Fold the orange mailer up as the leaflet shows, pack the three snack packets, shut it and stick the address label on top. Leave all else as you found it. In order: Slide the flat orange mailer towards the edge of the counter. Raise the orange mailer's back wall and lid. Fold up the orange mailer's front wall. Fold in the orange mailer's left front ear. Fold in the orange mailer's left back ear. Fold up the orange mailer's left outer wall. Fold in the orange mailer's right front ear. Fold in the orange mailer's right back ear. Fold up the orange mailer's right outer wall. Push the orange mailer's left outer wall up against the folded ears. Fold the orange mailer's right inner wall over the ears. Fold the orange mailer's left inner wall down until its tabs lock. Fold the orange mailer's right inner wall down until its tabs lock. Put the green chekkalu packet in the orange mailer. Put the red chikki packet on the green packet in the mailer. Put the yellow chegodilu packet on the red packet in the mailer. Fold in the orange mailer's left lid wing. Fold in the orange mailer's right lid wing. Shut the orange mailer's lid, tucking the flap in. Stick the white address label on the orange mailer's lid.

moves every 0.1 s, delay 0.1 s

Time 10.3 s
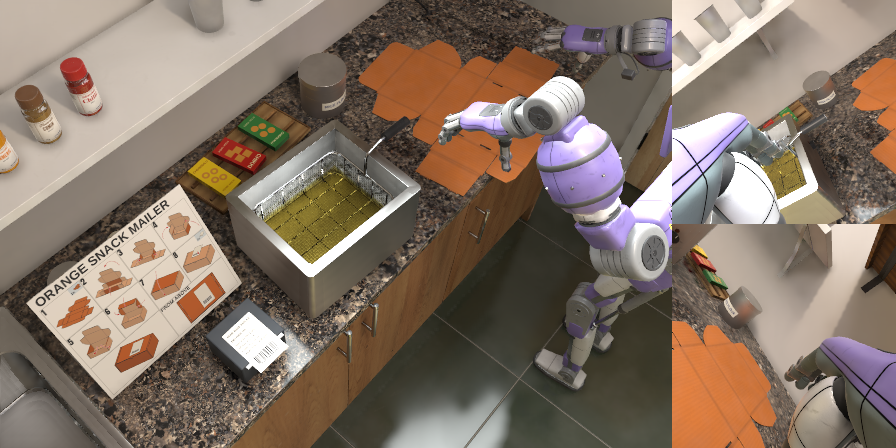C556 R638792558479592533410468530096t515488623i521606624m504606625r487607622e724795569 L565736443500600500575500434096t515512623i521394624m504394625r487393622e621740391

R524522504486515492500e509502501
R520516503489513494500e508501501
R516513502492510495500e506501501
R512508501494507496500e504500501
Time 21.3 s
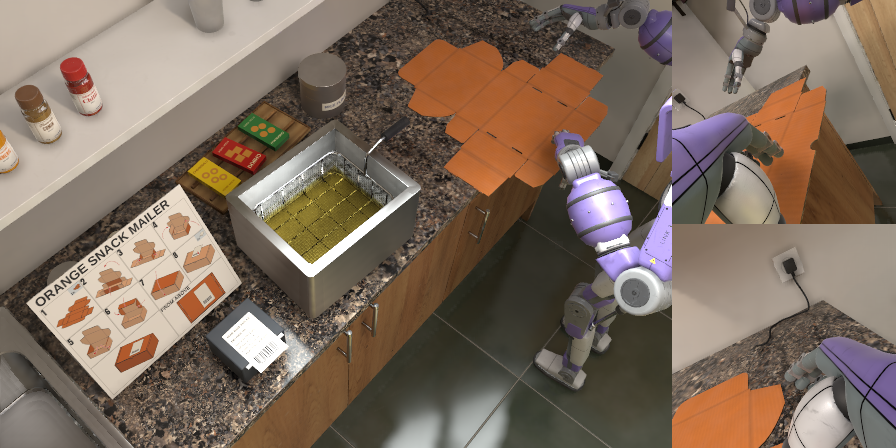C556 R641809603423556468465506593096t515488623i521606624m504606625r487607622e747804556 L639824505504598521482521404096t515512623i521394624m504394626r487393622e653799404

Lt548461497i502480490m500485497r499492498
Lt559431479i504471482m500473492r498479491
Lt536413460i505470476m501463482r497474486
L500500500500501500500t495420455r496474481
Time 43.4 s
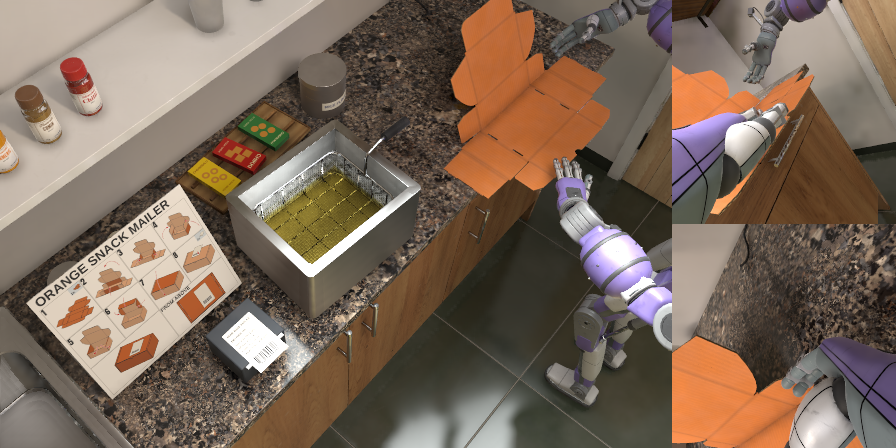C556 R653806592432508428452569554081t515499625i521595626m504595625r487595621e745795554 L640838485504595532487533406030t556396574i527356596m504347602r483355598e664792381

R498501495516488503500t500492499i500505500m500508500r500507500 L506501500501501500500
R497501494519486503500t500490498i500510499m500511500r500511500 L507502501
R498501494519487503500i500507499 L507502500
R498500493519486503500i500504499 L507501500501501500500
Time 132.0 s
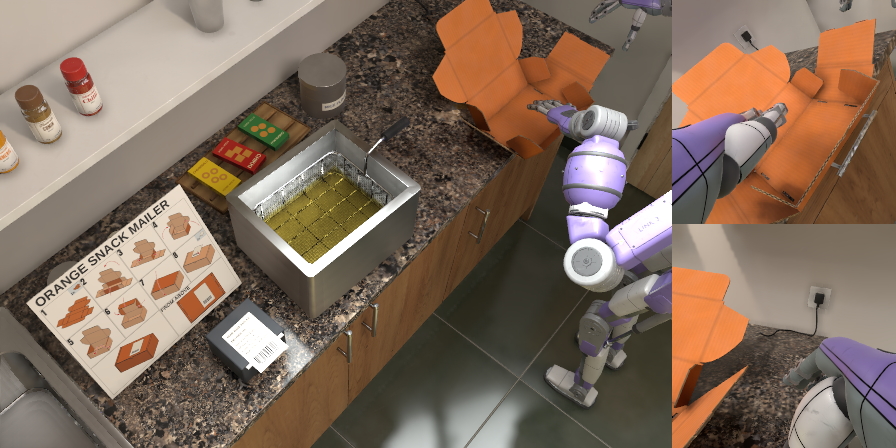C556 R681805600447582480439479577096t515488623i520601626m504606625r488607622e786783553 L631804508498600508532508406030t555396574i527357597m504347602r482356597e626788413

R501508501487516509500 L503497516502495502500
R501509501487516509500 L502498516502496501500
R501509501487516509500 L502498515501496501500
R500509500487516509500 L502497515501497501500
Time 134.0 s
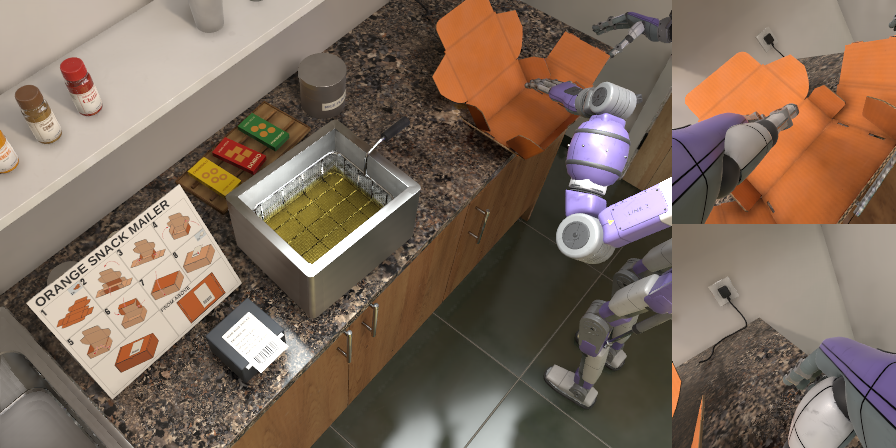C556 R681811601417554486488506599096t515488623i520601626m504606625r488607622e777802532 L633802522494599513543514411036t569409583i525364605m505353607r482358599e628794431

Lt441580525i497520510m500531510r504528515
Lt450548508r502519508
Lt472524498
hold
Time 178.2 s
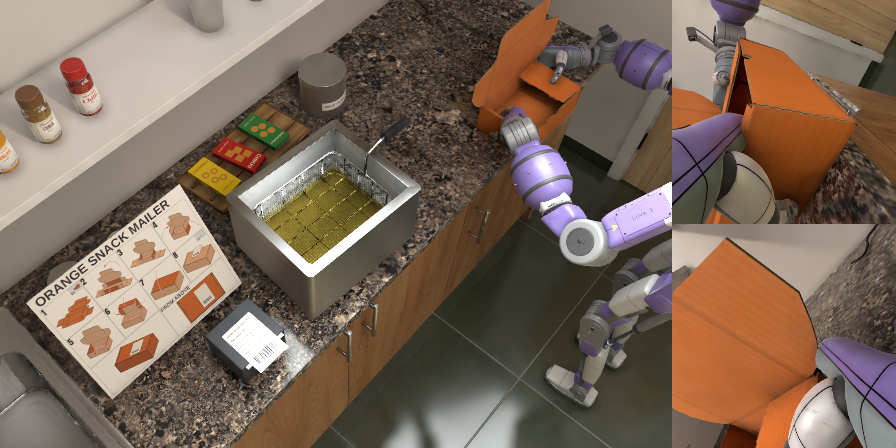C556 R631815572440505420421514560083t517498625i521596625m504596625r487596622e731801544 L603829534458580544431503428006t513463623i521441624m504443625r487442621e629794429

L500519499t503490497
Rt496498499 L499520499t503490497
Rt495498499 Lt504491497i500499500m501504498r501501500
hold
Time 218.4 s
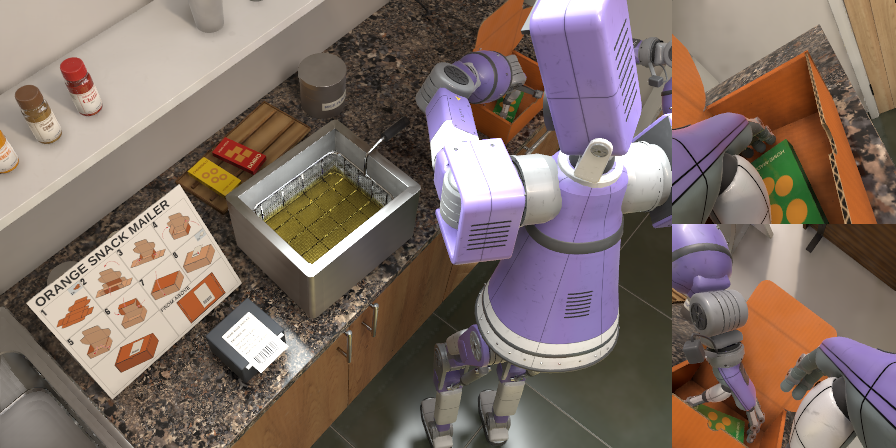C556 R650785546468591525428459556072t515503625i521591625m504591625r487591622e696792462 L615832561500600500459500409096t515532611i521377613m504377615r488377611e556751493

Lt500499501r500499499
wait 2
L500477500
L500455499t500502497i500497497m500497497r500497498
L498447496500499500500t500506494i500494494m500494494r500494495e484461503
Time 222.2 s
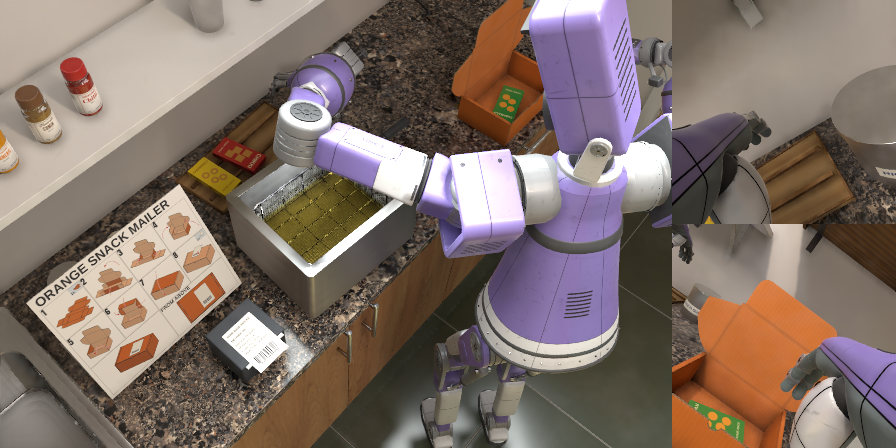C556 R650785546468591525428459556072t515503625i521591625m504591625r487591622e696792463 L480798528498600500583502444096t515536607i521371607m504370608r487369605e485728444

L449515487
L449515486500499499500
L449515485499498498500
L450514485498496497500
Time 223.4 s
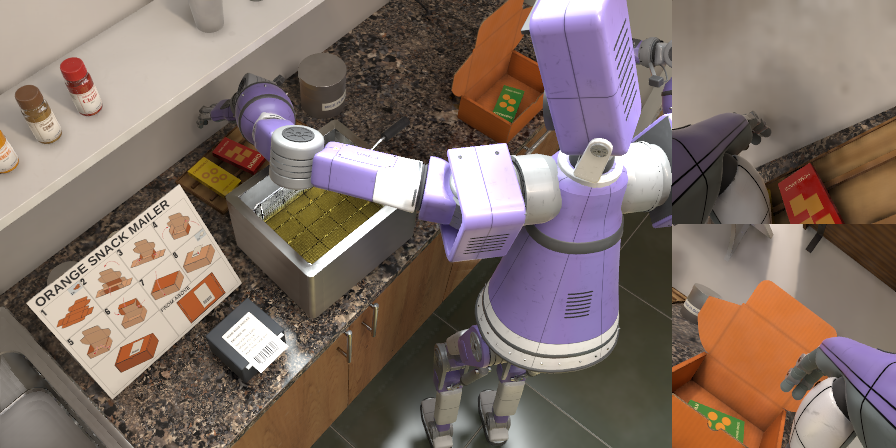C556 R650785546468591525428459556072t515503625i521591625m504591625r487591622e696792463 L440810517504600498587495451096t515536607i521371607m504370608r487369605e482736438

L500534500
L500535500
L500527500e505508512
L500522500
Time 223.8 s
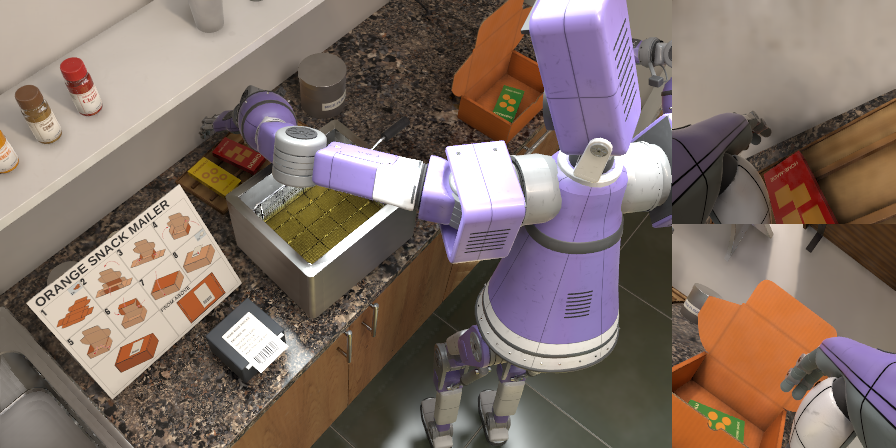C556 R650785546468591525428459556072t515503625i521591625m504591625r487591622e696792463 L440821517504600497587495451096t515536607i521371607m504370608r487369605e484740442

L500519500500500500500
L500513500
hold
hold
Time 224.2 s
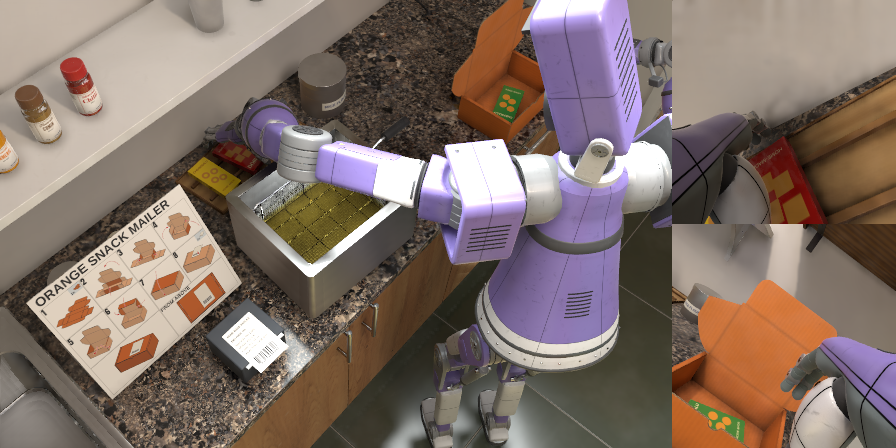C556 R650785546468591525428459556072t515503625i521591625m504591625r487591622e696792462 L440829517505600497587494451096t515536607i521371607m504370608r487369605e486743446

L500500499t500497502i500502503m500503503r500504503
Lt500492507i500508508m500508508r500509507
Lt500488509i500511509m500511509r500513510
Lt500490508i500514510m500512509r500512509
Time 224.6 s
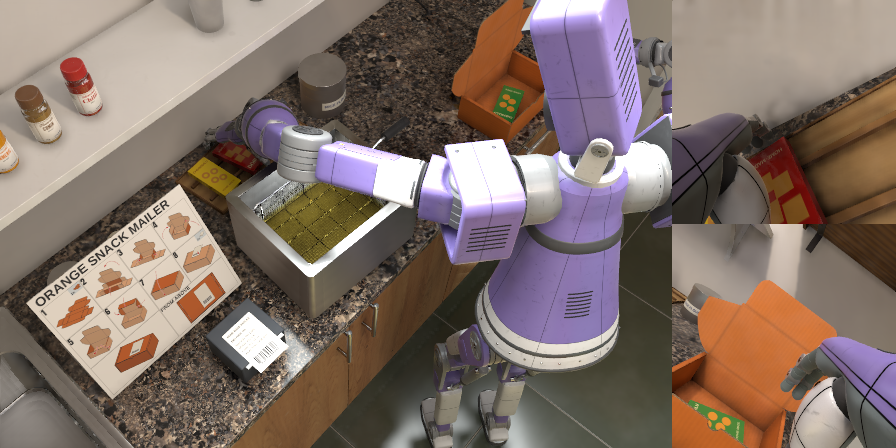C556 R650785546468591525428459556072t515503625i521591625m504591625r487591622e696792462 L440829517505600497587495451096t515531611i521375612m504375613r487375610e486743446

Lt500492505i500514509m500513508r500512508
Li500507505m500510507r500505503
Lt500501500i500499499m500505503r500505503
Lt500504497i500504501m500499498r500501500
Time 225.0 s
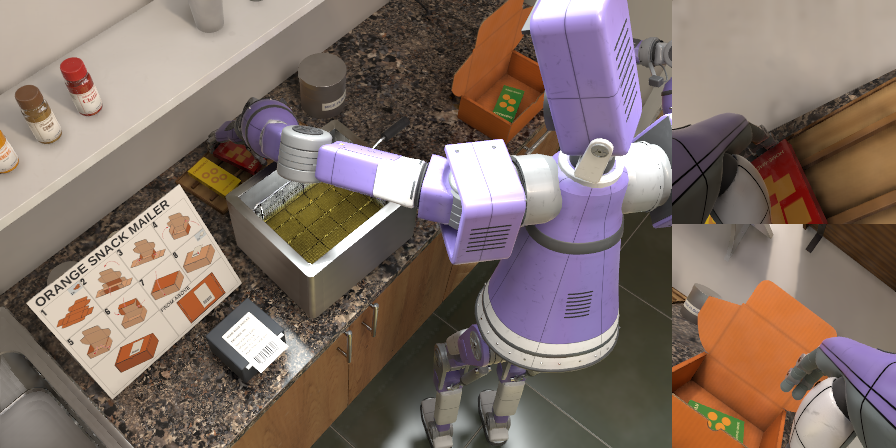C556 R650785546468591525428459556072t515503625i521591625m504591625r487591622e696792462 L440828517504600498587495451096t515524616i521386620m504387623r487387618e486743445

Lt500497500i500508503m500500498
Lt500489504i500511504m500502499r500501500
Lt500490505i500510504m500504501
Lt500489505i499513505m500507503
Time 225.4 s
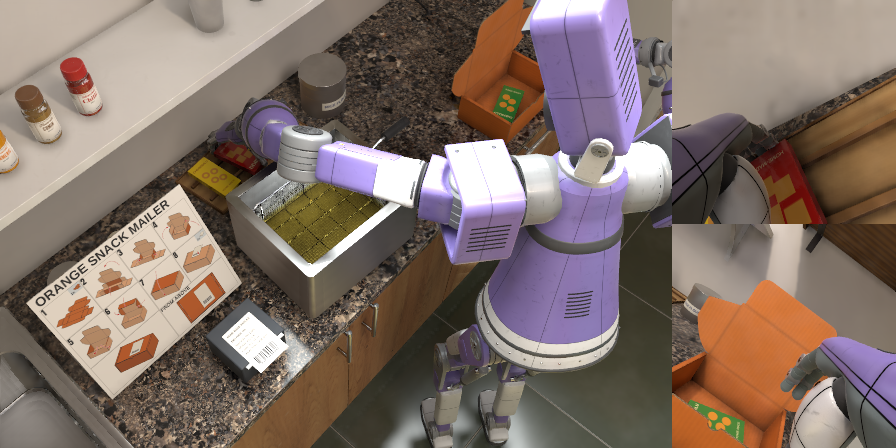C556 R650785546468591525428459556072t515503625i521591625m504591625r487591622e696792462 L440828517505600497587495451096t515524616i521388621m504388621r488388618e486743445

Li499514505r500502501
hold
Lm500505501
L500500500
L501490501
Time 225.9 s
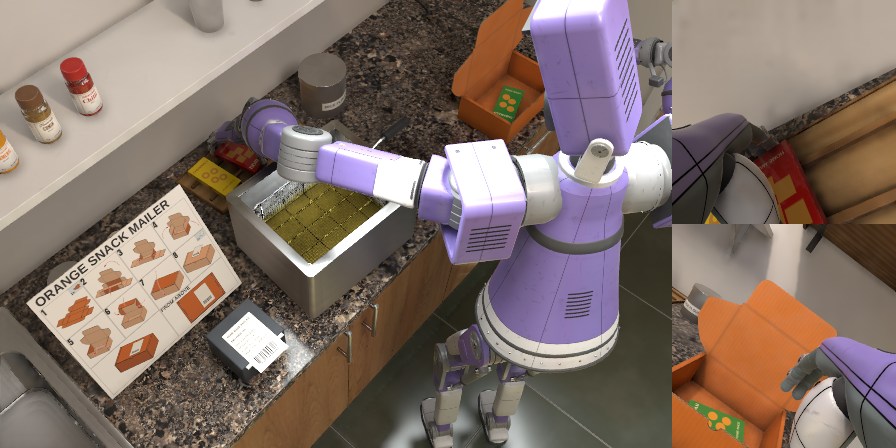C556 R650785546468591525428459556072t515503625i521591625m504591625r487591622e696792462 L440828517505600497587495451096t516524617i521388621m504389622r487388619e486743445

L505480502
L519475506500501502500t500488503m500505502
L533473511499503503500t500502501i501491498m500498501r500501501
L542473515499504503500t500501500
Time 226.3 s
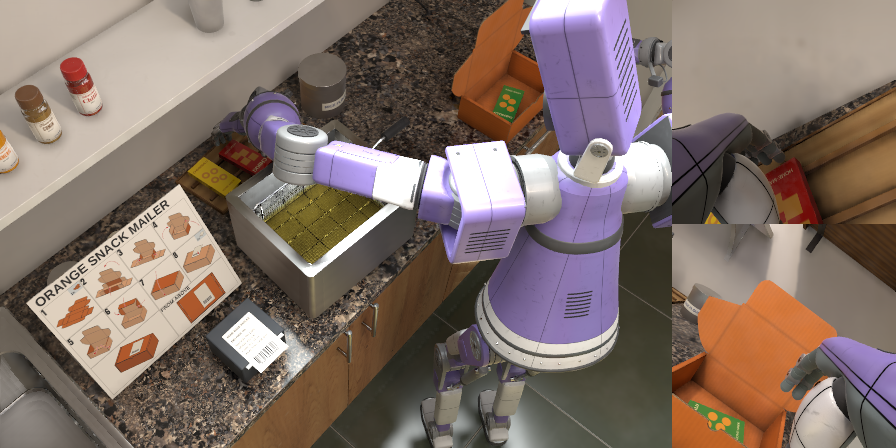C556 R650785546468591525428459556072t515503625i521591625m504591625r487591622e696792462 L445820519503600497586496450096t515510622i520401625m504395624r488390619e484739442

L536479512t500504500
L519490507t500501500i500499499
hold
hold
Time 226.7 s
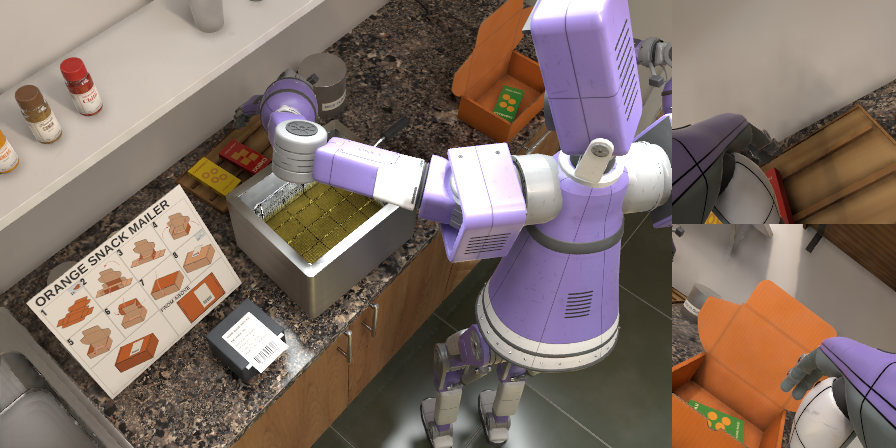C556 R650785546468591525428459556072t515503625i521591625m504591625r487591622e696792462 L457813523500600496585498447096t515515622i521392623m504391624r488390620e484736441

L500500500
hold
hold
Le501493503
Le502488506
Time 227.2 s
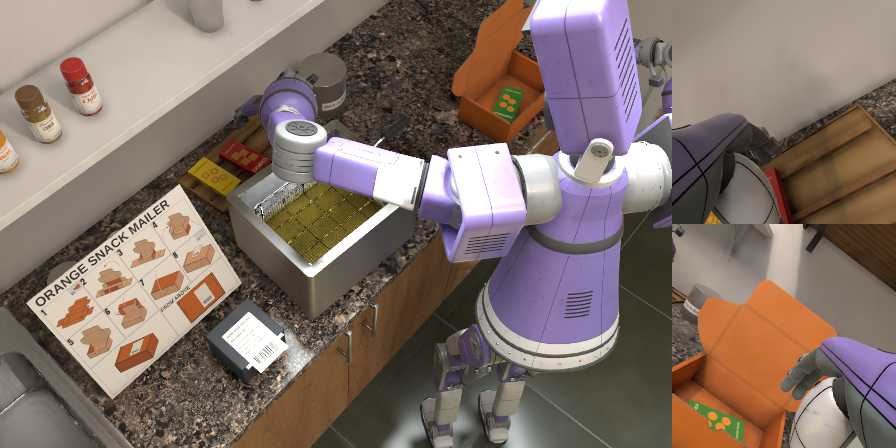C556 R650785546468591525428459556072t515503625i521591625m504591625r487591622e696792462 L457813523501600496585497447096t515515622i521392623m504391624r488390620e484736441

Le503488506
Le503490505
hold
hold
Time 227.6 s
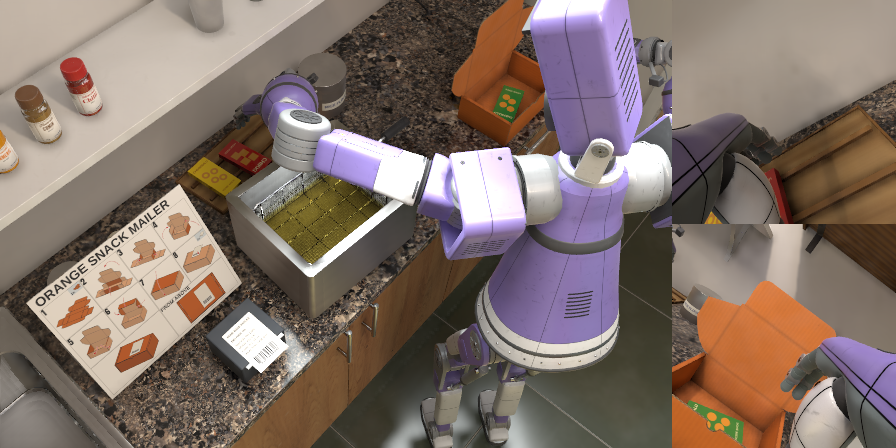C556 R650785546468591525428459556072t515503625i521591625m504591625r487591622e696792462 L457813523501600496585497447096t515515622i521392623m504391624r488390620e485730444

hold
L493500496t500501499i500498499m500498499r500499499
L487501492501501500500t500507496i500493496m500493496r500493496e495507489
L485501490t500511493i500488492m500488492r500492495e494510485
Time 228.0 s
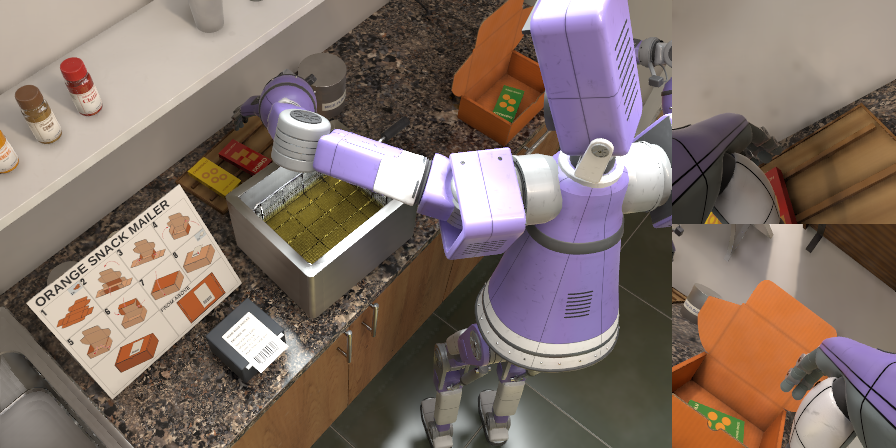C556 R650785546468591525428459556072t515503625i521591625m504591625r487591622e696792462 L455813522501600496585497447096t515516621i521391622m504390624r488390620e485731443

L484501490501501500500t501515490i500484488m500485489r500484488e495510486
L484500490501501500500t500515488i500485488m500486489r500488491e496508487
L485501491501501499500t500509492m500490492r500492493e497507489
L485501491t499504495r500494495
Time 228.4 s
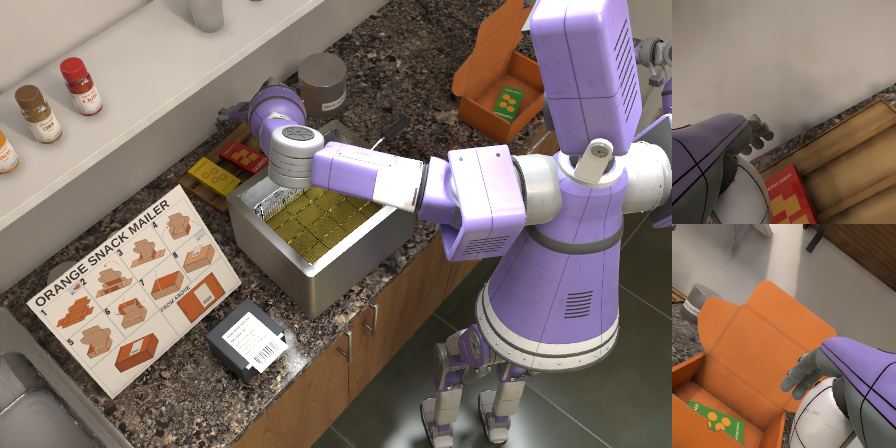C556 R650785546468591525428459556072t515503625i521591625m504591625r487591622e696792462 L448813518501600498584498446096t516534609i521373609m504373611r487374608e482735437

L485500491500501500500
L492500495
L497500497
hold
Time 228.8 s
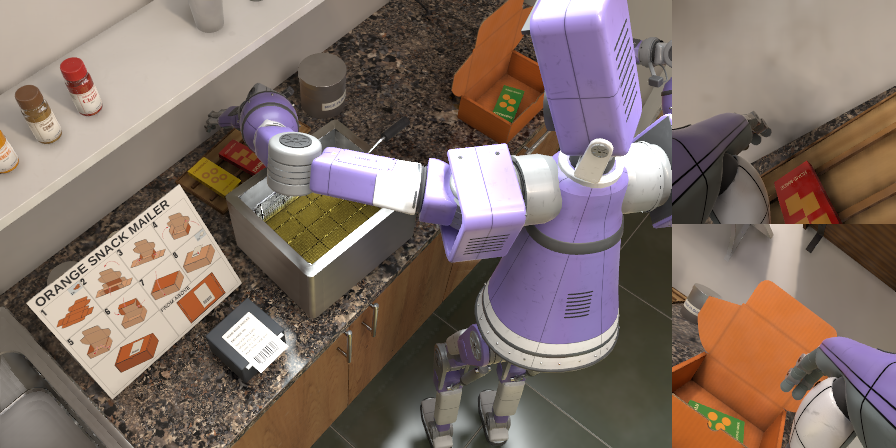C556 R650785546468591525428459556072t515503625i521591625m504591625r487591622e696792462 L444813515502600498583498445096t515536606i521370607m504369608r487369604e482736434

hold
L500515500
L500529500500500499500
L500530500
L500521501
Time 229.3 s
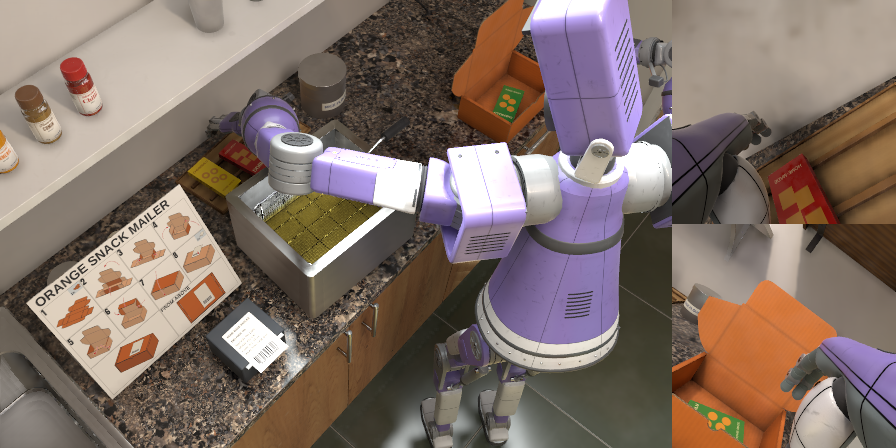C556 R650785546468591525428459556072t515503625i521591625m504591625r487591622e696792462 L444820514502600498583497445096t515536606i521370607m504369608r487369604e482738436

L500517500
L500516500
L499509500
L500503500
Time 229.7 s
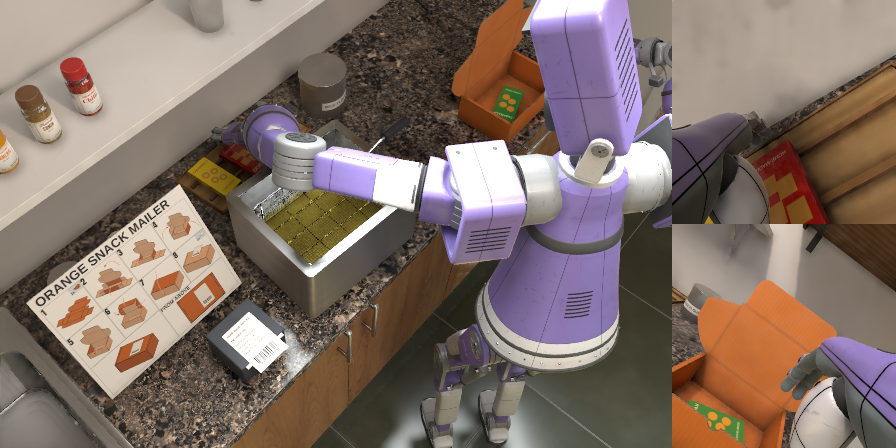C556 R650785546468591525428459556072t515503625i521591625m504591625r487591622e696792462 L444828514503600498583497445096t515536606i521370607m504369608r487369604e483741440

hold
Lt500498503i500503503m500503503r500503503
Lt500492507i500508507m500509507r500508507
Lt500489509i500512510m500513510r500512510
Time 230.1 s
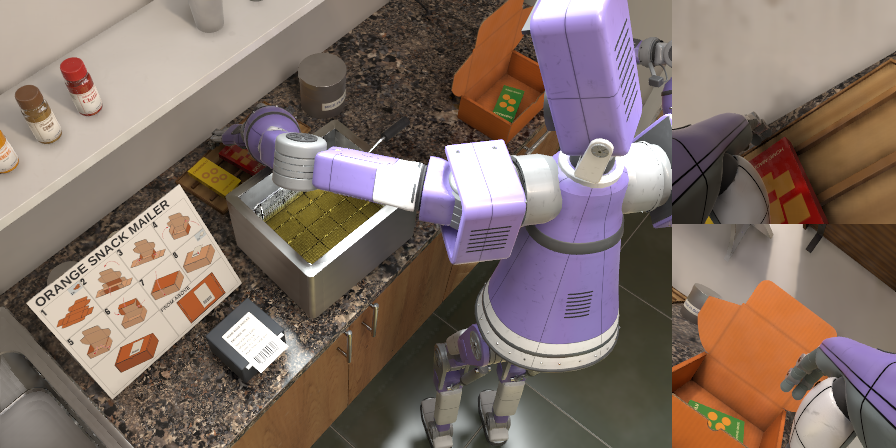C556 R650785546468591525428459556072t515503625i521591625m504591625r487591622e696792462 L444829514503600498583497445096t515535608i521372608m504371610r487371606e484741440

Lt500490507i500512509m500513509r500512509
Lt500493505i500513508m500512508r500513508
Lt500495503i500506504m500505503r500506504
Lt500502500i500501500m500500499r500505503
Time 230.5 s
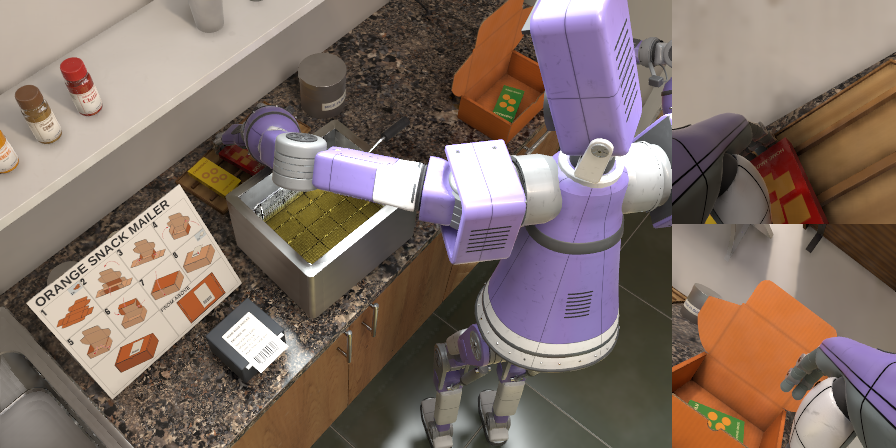C556 R650785546468591525428459556072t515503625i521591625m504591625r487591622e696792462 L443828515502600498583497445096t515525616i521385619m504386621r488386617e484741440

Lt500502498i500502500m500500499r500501500
Lt500496501i500506502m500502500r500502501
Lt500491503i499508503m500504501r500503501
Lr500502501
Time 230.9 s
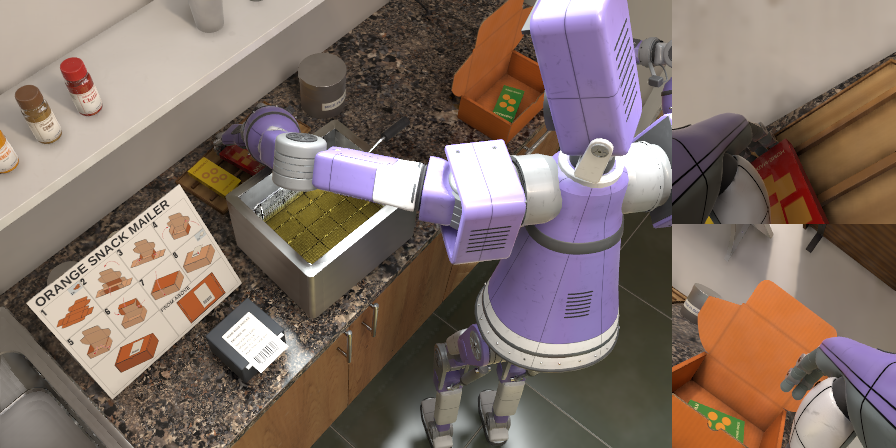C556 R650785546468591525428459556072t515503625i521591625m504591625r487591622e696792462 L443829514502600498583497445096t515525616i521387620m504387621r488387618e484741440

Lt500489504i500512505m500508503r500503501
Lt498491503r500504501
Li500514505
Lt497491503
L500500500
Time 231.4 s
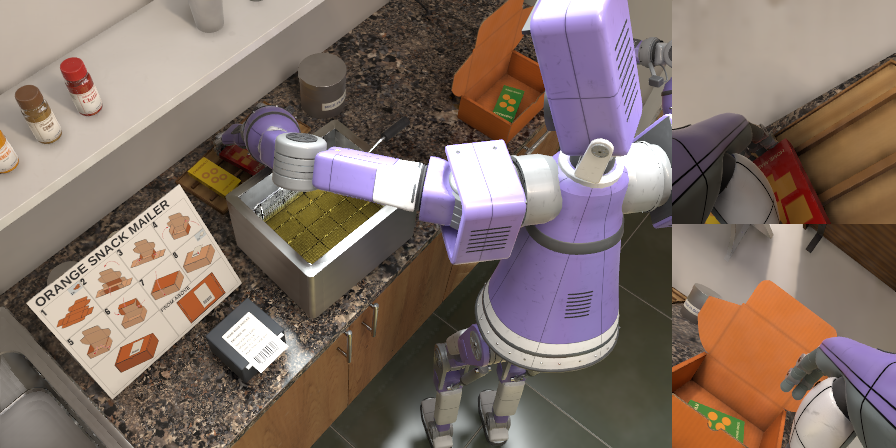C556 R650785546468591525428459556072t515503625i521591625m504591625r487591622e696792462 L443828514502600498583497445096t516523617i521387620m504388622r487388618e483741440

L500492500
L502482501
L508476504500501500500
L517475507500502500500t497491503i500512504r501503501
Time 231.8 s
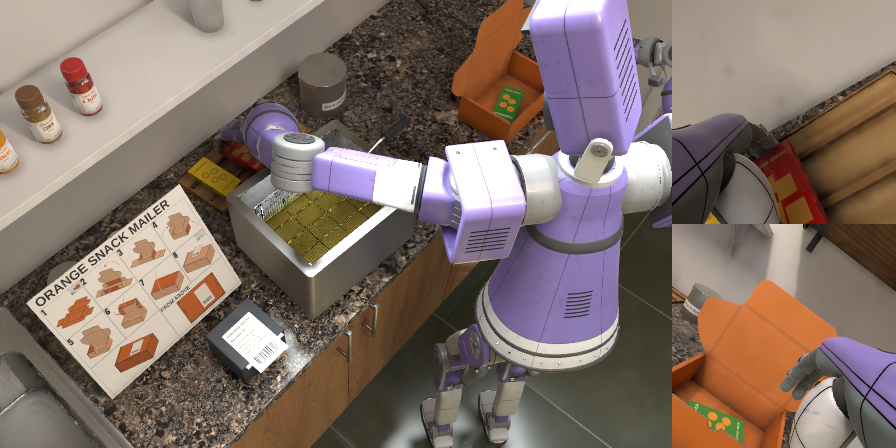C556 R650785546468591525428459556072t515503625i521591625m504591625r487591622e696792462 L444823515502600498583497445096t516523617i521388620m504388622r487388618e483740438

L529474513500503500500
L539473517500504500500
L544473519500504499500
L545473518500504498500
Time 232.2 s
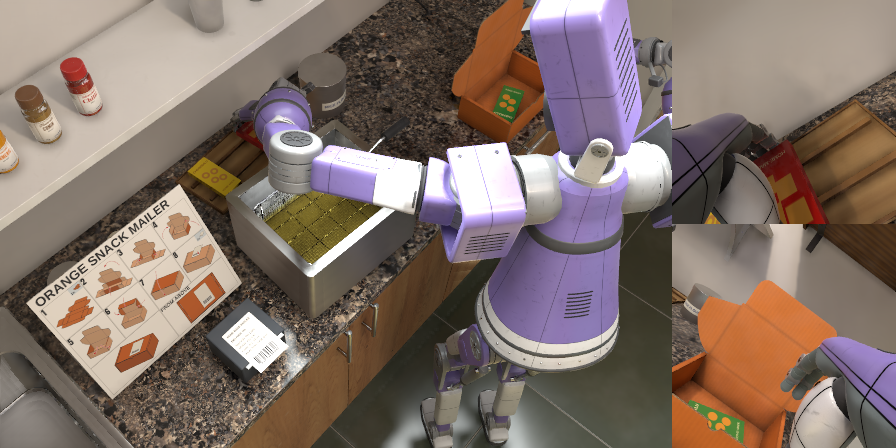C556 R650785546468591525428459556072t515503625i521591625m504591625r487591622e696792462 L458812521502600499580498441096t515524617i521388620m504388622r488388618e482736436

L546473517500504497500
L547474515501504496500
L548475513502504497500
L550476510502506498500e503490508
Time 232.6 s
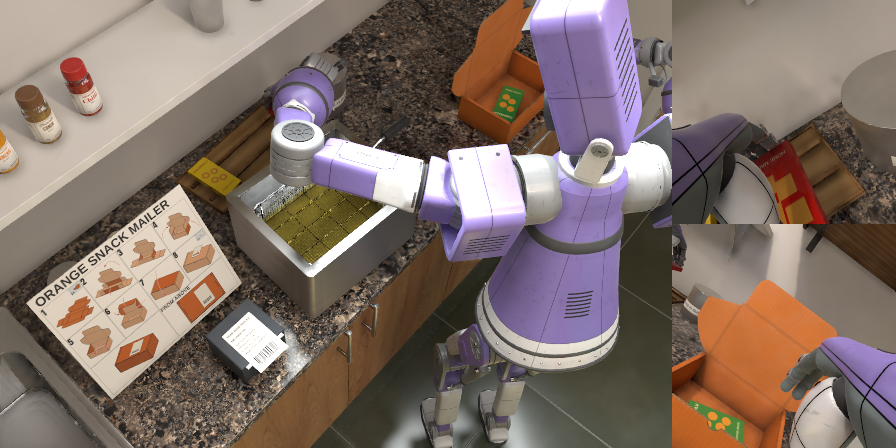C556 R650785546468591525428459556072t515503625i521591625m504591625r487591622e696792462 L478801528506600500577495436096t515524617i521388620m504388622r488388618e483734438

L551480507502507499500e503489508
L553482505501509500500
L554486502501511502500
L554487500501512503500
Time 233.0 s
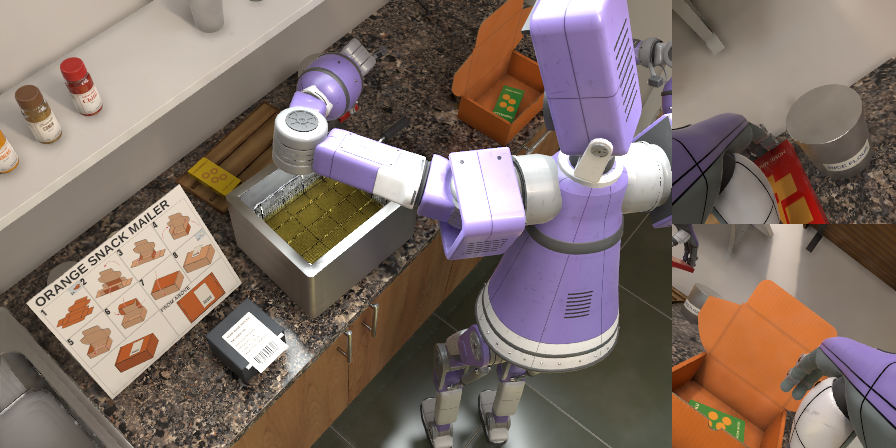C556 R650785546468591525428459556072t515503625i521591625m504591625r487591622e696792462 L503792531505600502567498426096t515524617i521388620m504388622r488388618e485729443

L555491498501513503500e508492516
L556493497501514502500e509491518
L556495494501514502500t497491503i500511504m501506502r500504502
L556498491500515501500
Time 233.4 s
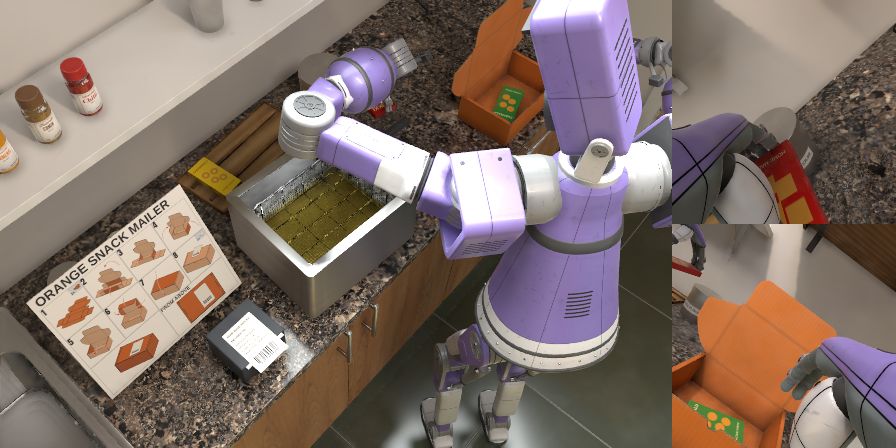C556 R650785546468591525428459556072t515503625i521591625m504591625r487591622e696792462 L523789530502600504554502416096t515524617i521388620m504388622r488388618e487727449

L554498489501516499500
L552501487502516497500m500506501r500505502e508498512
L552504486503517495500e507500511
L551505485503517493500e506503510
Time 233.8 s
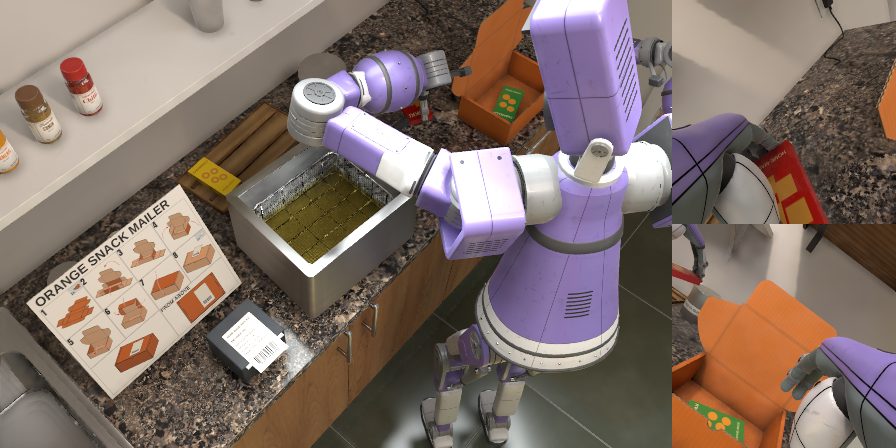C556 R650785546468591526428459556072t515503625i521591625m504591625r487591622e696792462 L547788525504600506532504405096t515524617i522388621m504388623r488389619e491726456

L551509484503517492500t498491503m500505501r500506502e505508511
L549507487504516491500e506510511
L548510491504516492500e509512515
L550512496505517493500e514513520
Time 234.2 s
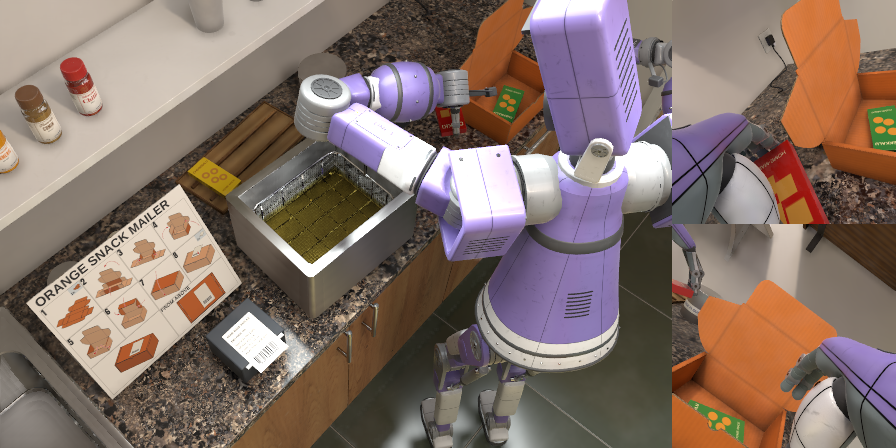C556 R650785546468591525428459556072t515503625i521591625m504591625r487591622e696792462 L569792519517598508509507401096t515524617i522388621m504388623r488389620e494729461

L550514506505517495500e521513526
L548513517504516497500e527511529
L546513527502515500500e534507532
L541513534501512503500e539502532
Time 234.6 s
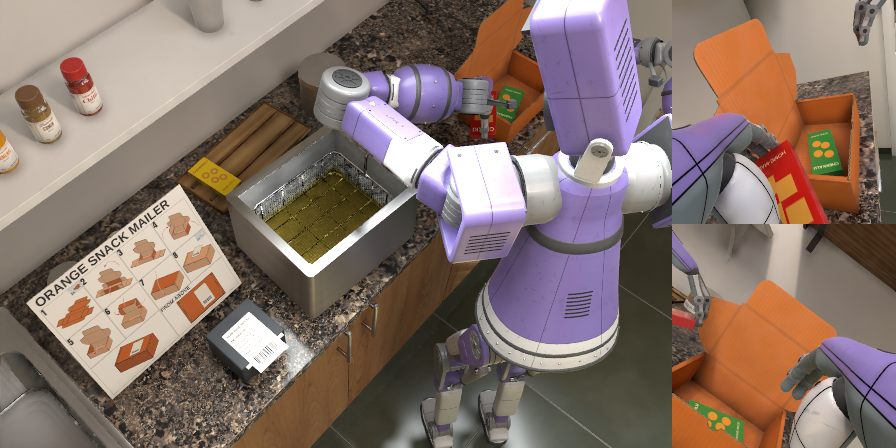C556 R650785546468591525428459556072t515503625i521591625m504591625r487591622e696792462 L591797523525597509484513402096t515524617i522388621m504389623r488389620e503734472

L537512541501510506500e545496532
L531510545500509508500
L528509549499508510500
L525508551498507511500
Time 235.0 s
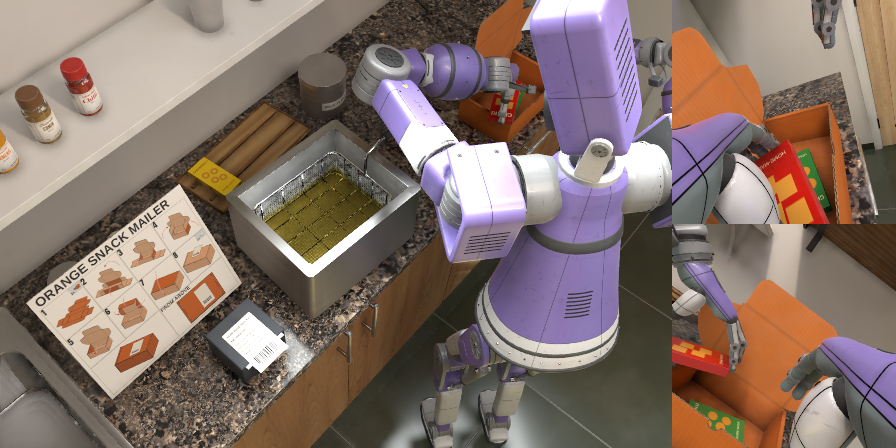C556 R650785546468591525428459556072t515503625i521591625m504591625r487591622e696792462 L606803540516599504468509406096t515524617i522388621m504388623r488389620e522733485

L523507552498506511500
L521505549498505511500
L513502531
L504499512
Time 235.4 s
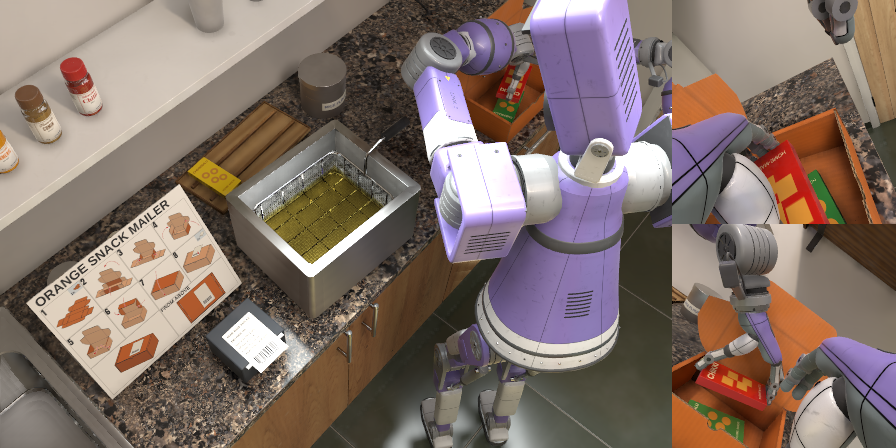C556 R650785546468591525428459556072t515503625i521591625m504591625r487591622e696792462 L615806560500600499459499409096t515524617i522388621m504388623r488389620e547733493

hold
L498499501
L499504501501500500500
L500521501e506510501
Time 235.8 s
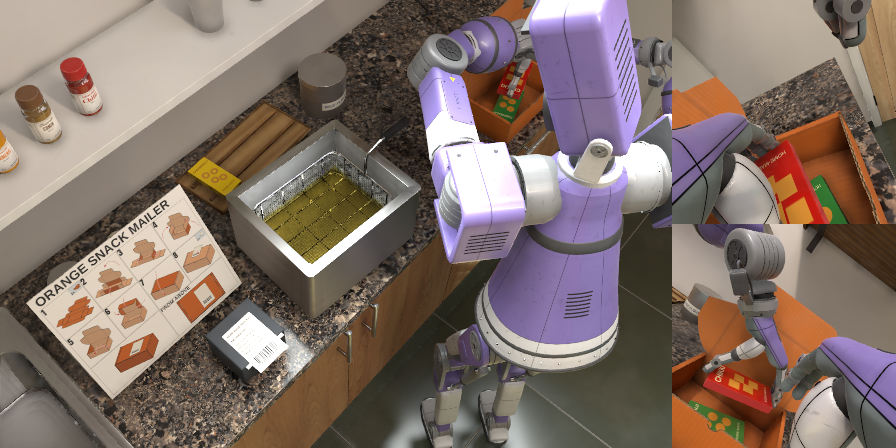C556 R649785546468591525428459556072t515503625i521591625m504591625r487591622e696792462 L615806561500600500459500409096t515524617i522388621m504388623r488389620e550734494

L500539501e510521501
L500543500e511526500
L499537500e509524499
L499526500e507518499
